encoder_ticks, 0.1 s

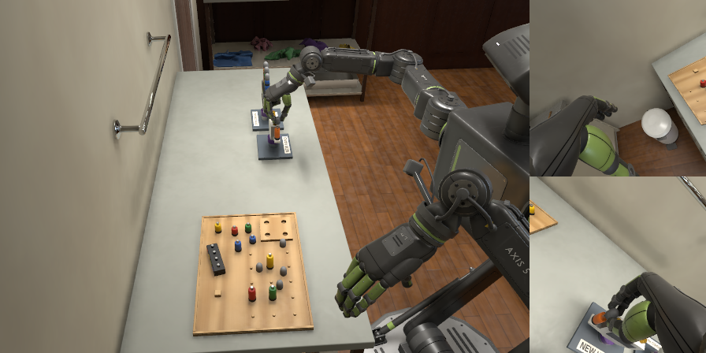R joints 96 106 -90 92 90 -58 -4, 356 -628 164, 1 -1 -100, 98 -19 1, 9, tips 15 32 124, 24 56 126, 6 54 125, -10 43 56, -22 42 50. L joints 100 54 -62 114 78 -101 55, 456 223 336, 0 0 -100, -100 0 0, 96, tips 15 12 123, 21 -106 124, 4 -106 125, -13 -107 122, -28 -104 102. Torso joints 340. Base. Camera 758 646 949, -21 -76 -61, -96 28 -1
3142,3255,1023,3096,3074,1383,2008,9,15,32,124,24,56,126,6,54,125,-10,43,56,-22,42,50,3181,2658,1344,3343,2930,896,2674,96,15,12,123,21,-106,124,4,-106,125,-13,-107,122,-28,-104,102,340,0,0,2048

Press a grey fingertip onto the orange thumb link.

3142,3255,1023,3097,3073,1382,2009,0,18,47,119,22,43,121,6,51,124,-10,42,56,-21,41,51,3181,2658,1344,3344,2930,896,2675,96,15,12,123,21,-106,124,4,-106,125,-13,-107,122,-28,-104,102,340,0,0,2048
